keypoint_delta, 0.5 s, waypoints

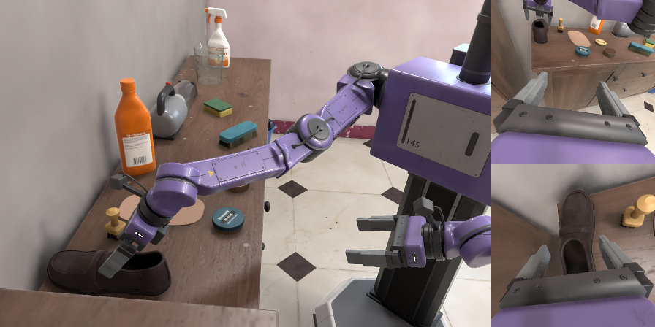R -242 584 568, -62 78 -5, 5 11 99, 94. L 242 538 573, -84 37 39, 42 0 91, 94. Camera 665, 2 54 84, 100 -3 0

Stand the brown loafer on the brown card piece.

R498525500499499498499500498 L500500500500500500500500500
